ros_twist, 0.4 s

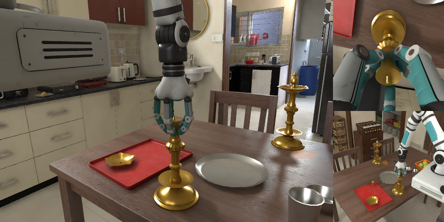R 442 -71 216, 0 0 -100, -76 -65 0, 21, tips 0 -18 146, 16 -7 145, 13 13 146, -8 17 146, -17 -9 147. Base. Camera -119 -356 430, 85 47 -25, 48 -88 -3

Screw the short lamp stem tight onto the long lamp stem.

twist: {linear: {x: 0.000, y: -0.003, z: 0.000}, angular: {x: 0.00, y: 0.00, z: 0.00}}
gripper: {position: 0.006}
thumb: {thumb_x: 0.003, thumb_y: 0.001, thumb_z: 0.000}
index: {index_x: 0.003, index_y: -0.014, index_z: 0.005}
middle: {middle_x: 0.005, middle_y: -0.002, middle_z: 0.000}
ring: {ring_x: 0.000, ring_y: -0.002, ring_z: -0.003}
little: {little_x: -0.009, little_y: 0.030, little_z: -0.001}
cmd_vel: {linear: {x: 0.000, y: 0.000}, angular: {z: 0.000}}
